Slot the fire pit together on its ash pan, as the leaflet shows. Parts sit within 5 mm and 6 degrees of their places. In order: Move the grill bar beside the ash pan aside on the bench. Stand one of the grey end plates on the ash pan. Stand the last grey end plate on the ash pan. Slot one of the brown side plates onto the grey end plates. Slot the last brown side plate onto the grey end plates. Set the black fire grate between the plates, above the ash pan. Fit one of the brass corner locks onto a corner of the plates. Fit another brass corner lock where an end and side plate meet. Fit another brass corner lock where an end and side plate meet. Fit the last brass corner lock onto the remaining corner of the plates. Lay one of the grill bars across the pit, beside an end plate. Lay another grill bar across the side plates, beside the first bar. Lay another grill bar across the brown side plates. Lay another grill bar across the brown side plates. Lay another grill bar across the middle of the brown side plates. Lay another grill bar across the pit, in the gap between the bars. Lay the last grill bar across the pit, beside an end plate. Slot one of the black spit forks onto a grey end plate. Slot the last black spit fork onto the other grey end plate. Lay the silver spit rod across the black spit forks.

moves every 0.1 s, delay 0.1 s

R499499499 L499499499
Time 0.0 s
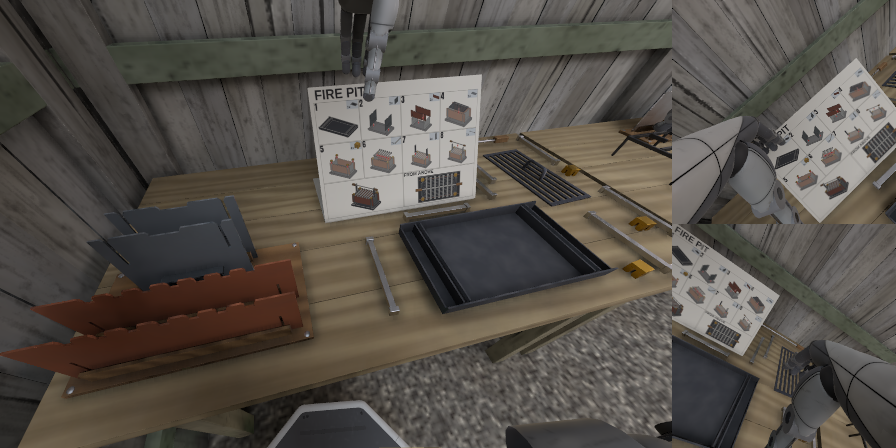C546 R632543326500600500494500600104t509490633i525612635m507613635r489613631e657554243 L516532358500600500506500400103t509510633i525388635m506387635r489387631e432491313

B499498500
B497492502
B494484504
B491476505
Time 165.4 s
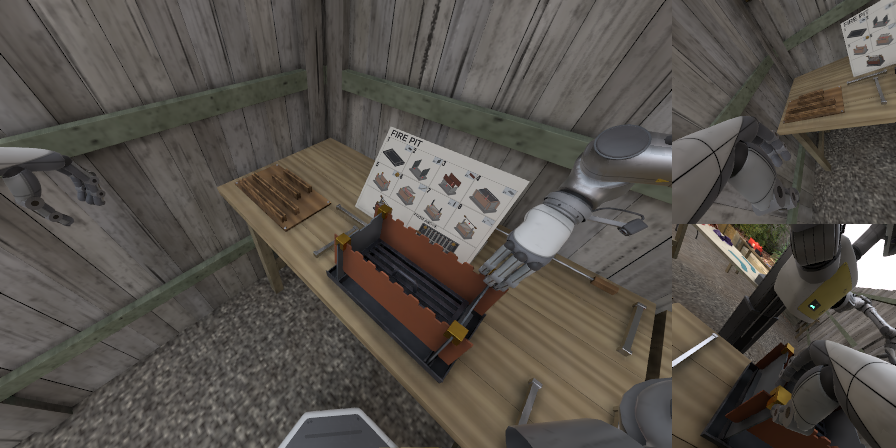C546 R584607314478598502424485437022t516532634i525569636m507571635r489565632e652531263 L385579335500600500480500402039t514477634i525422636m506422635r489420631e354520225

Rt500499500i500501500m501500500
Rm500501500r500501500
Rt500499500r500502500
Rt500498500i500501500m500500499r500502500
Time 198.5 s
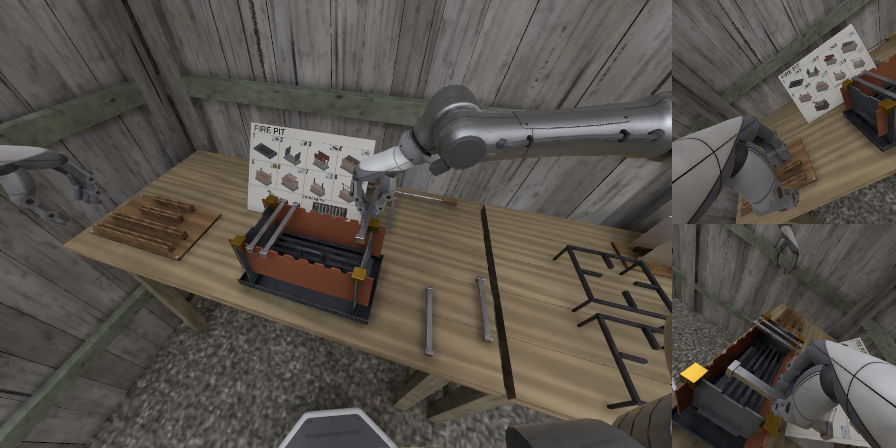C546 R520593348499600494405501531006t516537634i524560636m506560635r489560630e627533310 L383578335500600500480500402039t514477634i525422635m507421636r489421631e355519225

R462508480t500525490
R472524485500499501500t499525490
R486529492t499525490e486519513
R497524496t499525490e494516506
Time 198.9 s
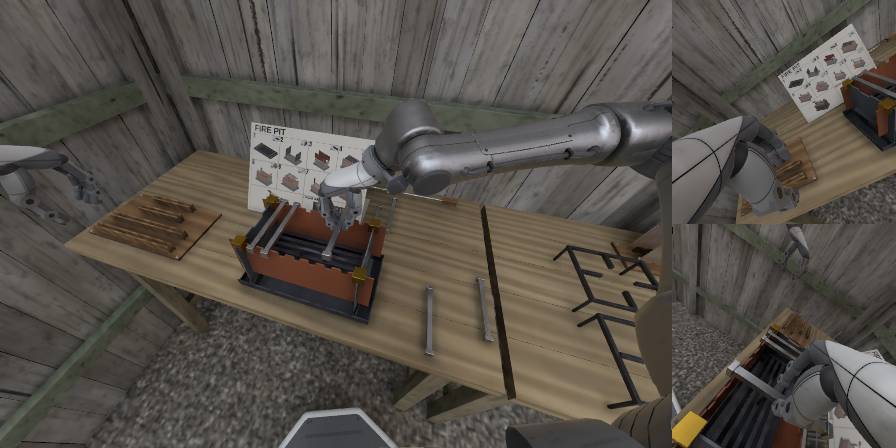C546 R505599341499600493404501530006t516537634i524560636m506560635r489560631e617537320 L383579335500600500480500402039t514477634i525422635m507421636r489421631e355519225

R502513498t499525490
Rt499525490
R501499499t499525490
Rt499525490
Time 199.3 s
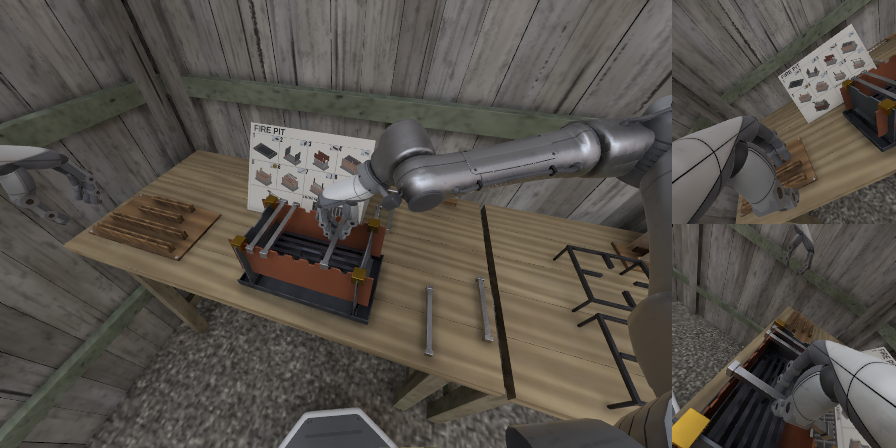C546 R504604340498600493404500530006t516537634i524560636m506560635r489560631e616541322 L383578335500600500480500402039t514477634i525422635m507421636r489421631e355519225

Rt499525490
Rt499525490
R503499500t499525490
R503499500t499525490
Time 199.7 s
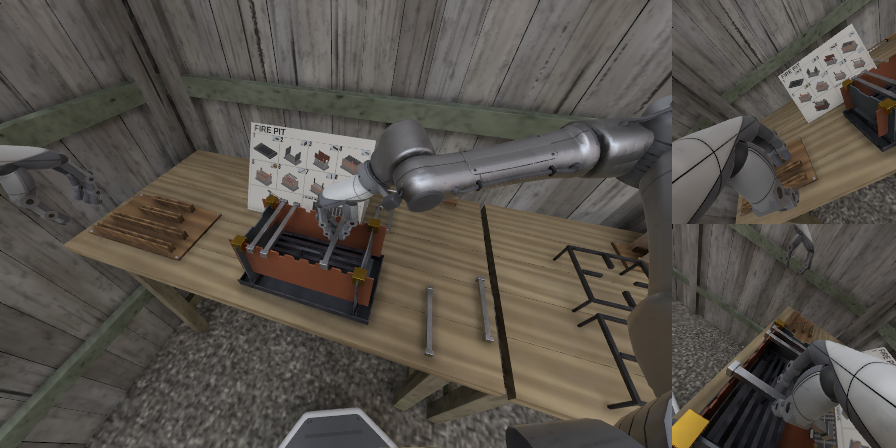C546 R504604341498600493404500530006t516537634i524560636m506560635r489560631e616542322 L383578335500600500480500402039t514477634i525422635m507421636r489421631e355519225

Rt498524490
Rt498524490
R501499499t498525490
Rt498525491
R502500498t498525491
R503501498498499500500t498525491
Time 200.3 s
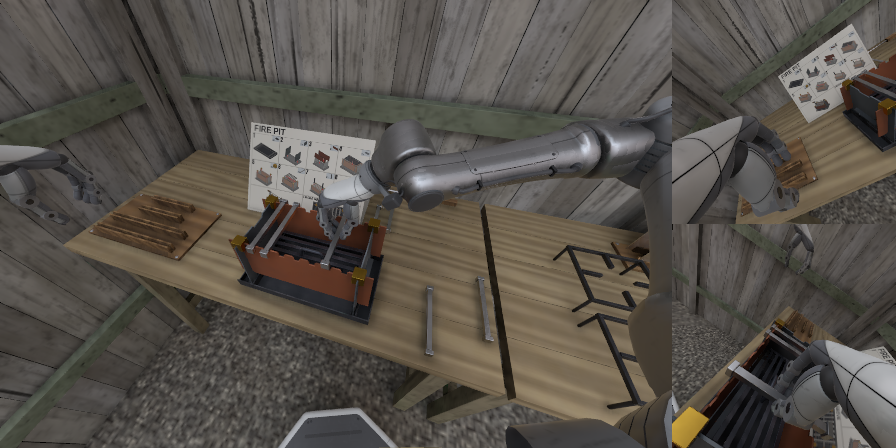C546 R504604341498600493404500530006t516537634i524560636m506560635r489560630e616542321 L383578335500600500480500402039t514477634i525422635m507421636r489421631e355519225

R503503498497499501500t498525491
R502505498498499501500t498525490
R502508498t498525490
R501509498t498525490
